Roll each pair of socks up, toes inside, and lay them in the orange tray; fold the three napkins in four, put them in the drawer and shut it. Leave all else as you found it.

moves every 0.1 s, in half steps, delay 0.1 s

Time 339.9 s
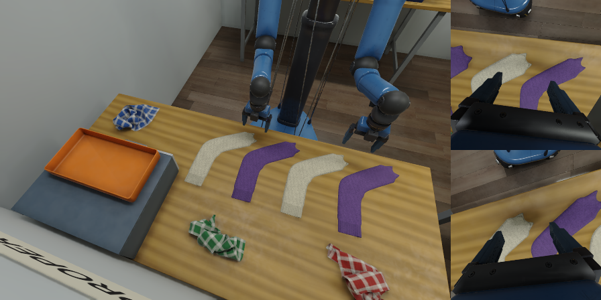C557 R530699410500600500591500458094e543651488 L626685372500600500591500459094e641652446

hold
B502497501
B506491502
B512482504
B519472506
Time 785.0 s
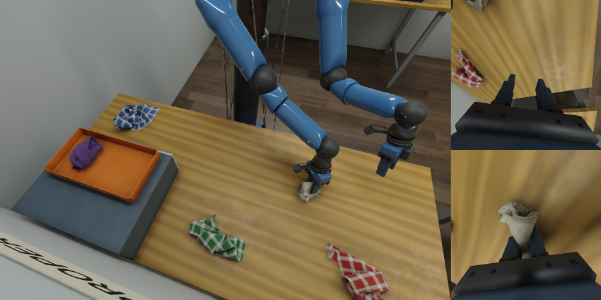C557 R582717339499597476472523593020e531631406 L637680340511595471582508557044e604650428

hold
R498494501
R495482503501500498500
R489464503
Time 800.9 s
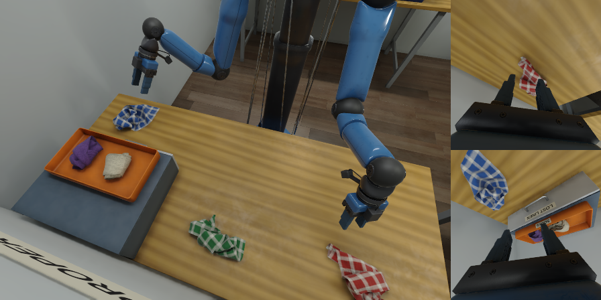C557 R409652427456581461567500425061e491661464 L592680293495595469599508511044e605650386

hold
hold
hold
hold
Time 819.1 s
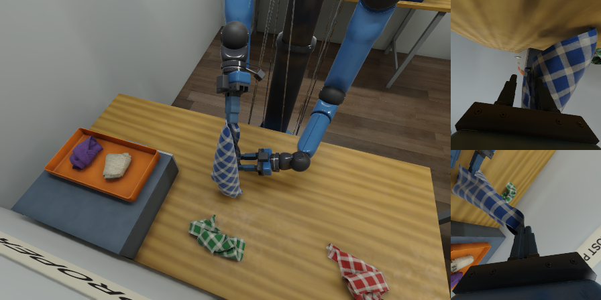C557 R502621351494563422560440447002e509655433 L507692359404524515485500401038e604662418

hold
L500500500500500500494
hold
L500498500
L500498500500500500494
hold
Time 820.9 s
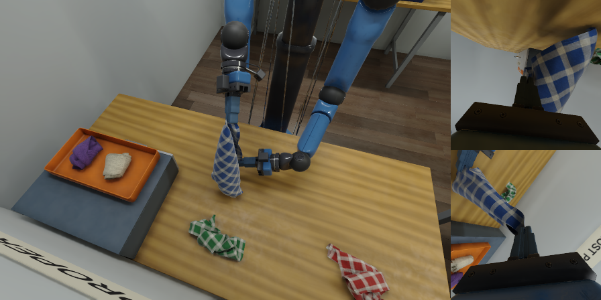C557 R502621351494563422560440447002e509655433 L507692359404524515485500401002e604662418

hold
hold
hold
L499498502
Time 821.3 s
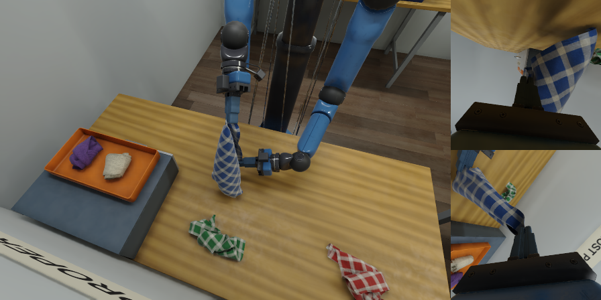C557 R502621351494563422560440447002e509655433 L507692359404524515485500401002e604662418

hold
hold
L500500500
hold
hold
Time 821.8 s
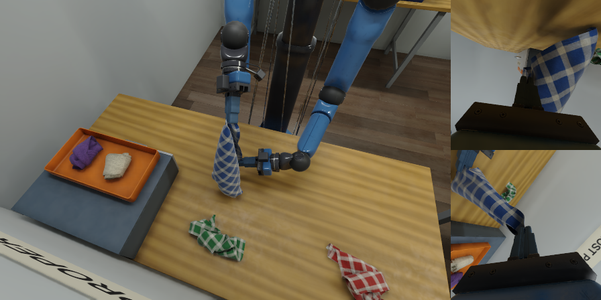C557 R502621351494563422560440447002e509655433 L507692359404524515485500401002e605662418

hold
hold
hold
hold
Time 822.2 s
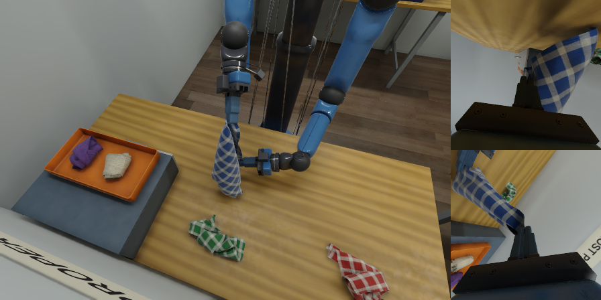C557 R502621351494563422560440447002e509655433 L507692359404524515485500401002e604662418

R501500498 L504496499
R503500497502500501500 L508492500502498499500
R506500493 L515488500502496499500
R507500490504498501500 L521484500504496499500
R509500484504498499500 L528474498507494498500
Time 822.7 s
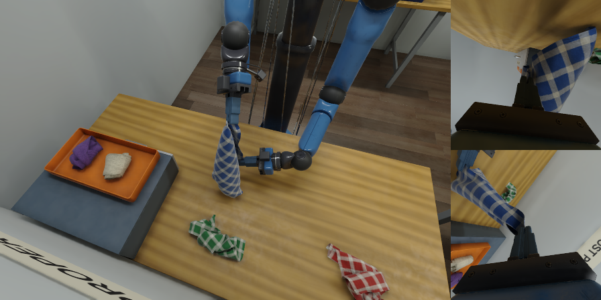C557 R503621350494563423561441447002e509655432 L509690359404524513486501401002e606662419

R512500481504498499500 L534468497507492496500
R512502479504498499500 L540466497509490496500
R515500477504498501500 L542462498509490496500
R515500477504496501500 L542460498509490496500
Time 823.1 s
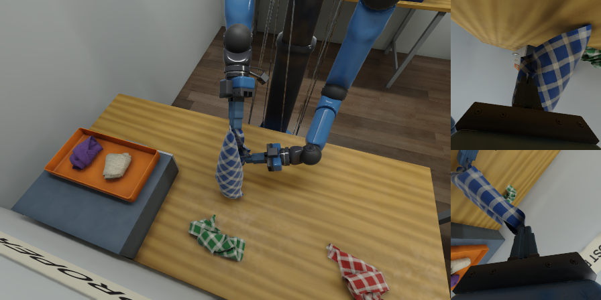C557 R505621346495566425561443446002e510653428 L516684359404526509493507401002e609663424

R513500477504496499500 L545462496511490497500
R513500477504498499500 L545462496511490497500
R515502477504498499500 L542460498510490495500
R515502475504498499500 L542462498510490495500
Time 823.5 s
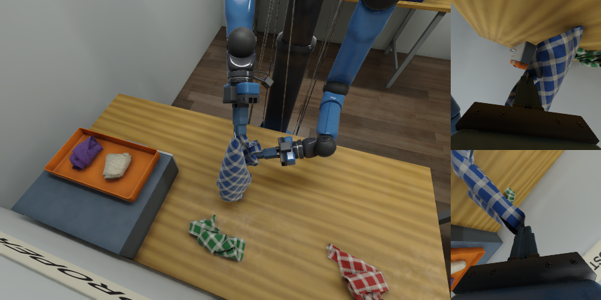C557 R508622341497569427563445445002e511651423 L526675358404528504501515401002e612663430

R515502477504498499500 L544462498509490496500
R515502477504496499500 L544462498509490496500
R515504477504496499500 L544462498511488497500
R515508477506498500500 L546464501512488495500
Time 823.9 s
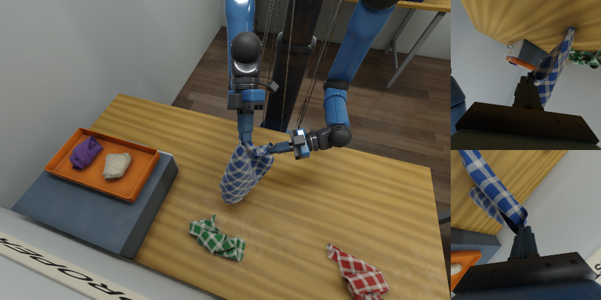C557 R512622336498571430564447444002e512648419 L536667357405532498509522403002e614663434

R514510479508498500500 L545464503510490495500
R514514479508496500500 L546466505510490495500
R514518479508496500500 L546468505511488497500
R516522480511498499500 L548468507511488497500
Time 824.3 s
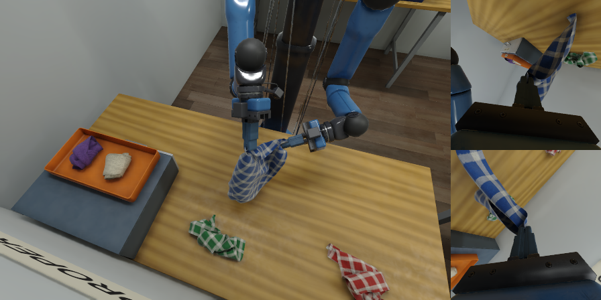C557 R515625331500575434565450443002e514646416 L546659358407536493519529406002e614663437

R516522480513498499500 L548468507512488495500
R516522480513498499500 L548468507512488495500
R516524482513498499500 L548468507512490495500
R516524482513496499500 L548468507512490495500
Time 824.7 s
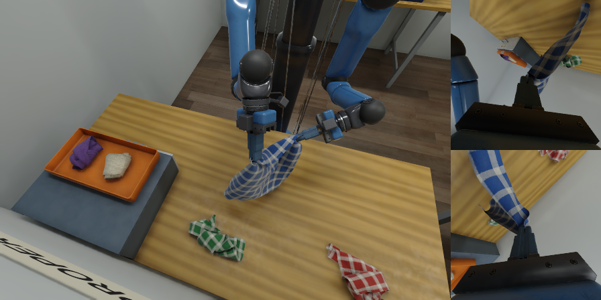C557 R518630326501581441566455440002e515643413 L557652360409540487528537411002e613663439

R516522480513496499500 L548468507512488495500
R516522480513498499500 L543470508510488495500
R516522482513498499500 L540472507509490496500
R515522484513498499500 L534478506507494498500
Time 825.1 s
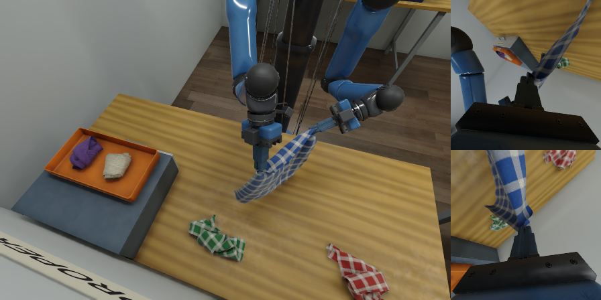C557 R522635322503586450567461437002e516640409 L567645361412544483538543418002e612663438

R515518484510498501500 L526482503505494497500
R510516486510498501500 L516488502505496497500
R507512490508498500500 L510492503502498499500
R504508493504500499500
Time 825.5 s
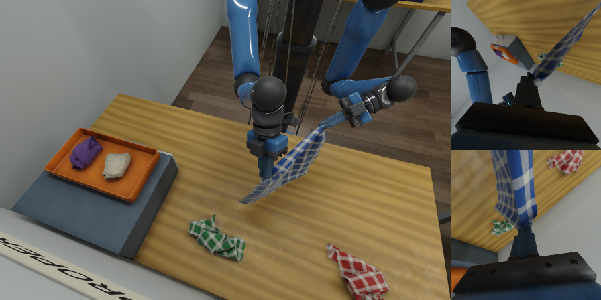C557 R525640318503590458568467435002e518636405 L573641362414547481542546422002e612663435

R503504497502500501500
R501500498502500501500
hold
hold
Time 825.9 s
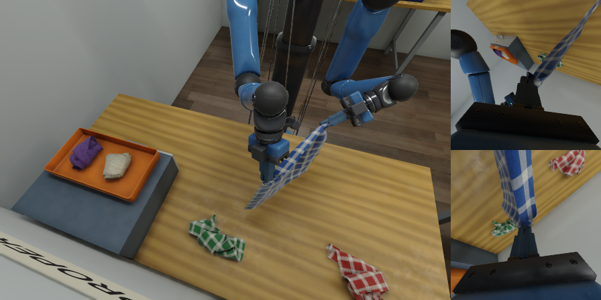C557 R526641317503592460568469434002e518635404 L574641362414547481542546422002e612663435

hold
hold
hold
hold
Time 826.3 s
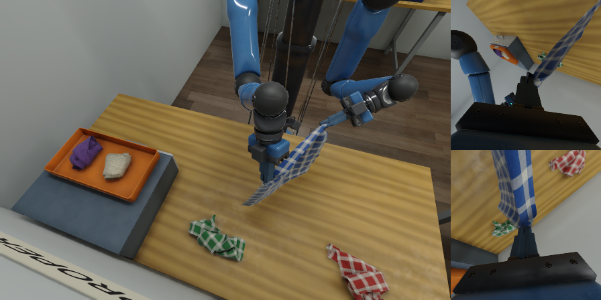C557 R526641317503592460568469434002e518635404 L574641362414547481542546422002e612663435

hold
hold
hold
hold
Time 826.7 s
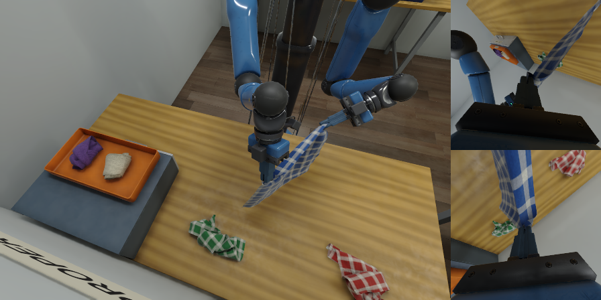C557 R526641317503592460568469434002e518635404 L574641362414547481542546422002e612663435

hold
R499502502 L499502502
R499508502 L499506502502500499500
R497514503502500501500 L497514503504500495500
R494522507504500501500 L496522507502500492500
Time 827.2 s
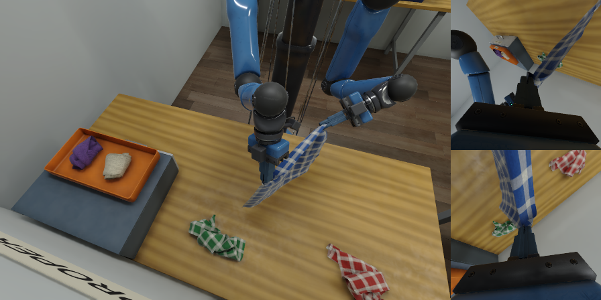C557 R526642317503592460568469434002e518635404 L574642362414548481543546422002e612663435

R491530508506500500500 L493528509503502490500
R491534510506500500500 L491532510503502488500
R490534512506500502500 L490534512504502487500
R488532513508500502500 L490532514504502487500
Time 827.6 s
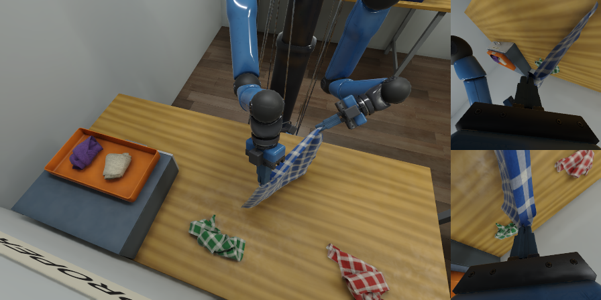C557 R524648319503593464568472433002e517637406 L572648364418554483545545423002e612663438

R485528515508500500500 L487528515506500487500
R484524518506500500500 L485524516506500487500
R484522520506500502500 L482520518504502487500
R482520520504500501500 L482520520503502488500
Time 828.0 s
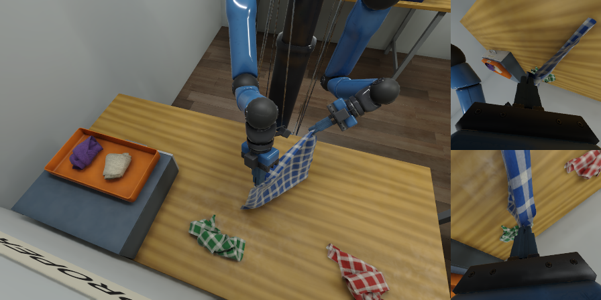C557 R521654322503595469569476432002e516640409 L569654367423563486549543424002e612663441

R479520521 L481520522505502489500
R479520523502500501500 L479520523505504489500
R478522525 L478522525506504487500
R476522524502500501500 L478524525506502487500
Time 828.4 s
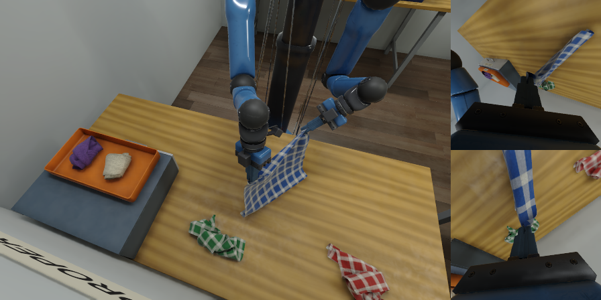C557 R517659327502596471569477431002e514643413 L565659372429570490551541424002e614662444

R476526524504500501500 L476524524505502489500
R476526524504500501500 L476524526503500488500
R476526526504502501500 L478526527504500487500
R476526526504502501500 L478528527502500486500
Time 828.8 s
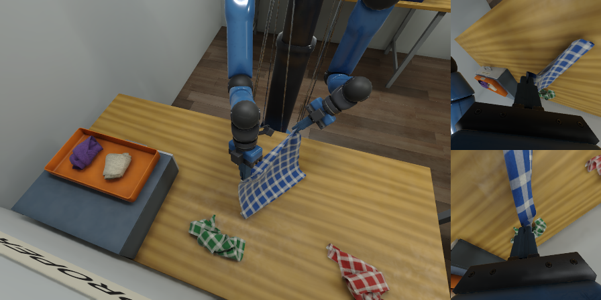C557 R512665332502596473569479431002e511647418 L560665377436576494554539425002e617662446

R476530526506500502500 L476528526504500487500
R476530526506500502500 L476530526504502487500
R476530526506500502500 L476530524504502487500
R476530524508500500500 L476530524505502489500
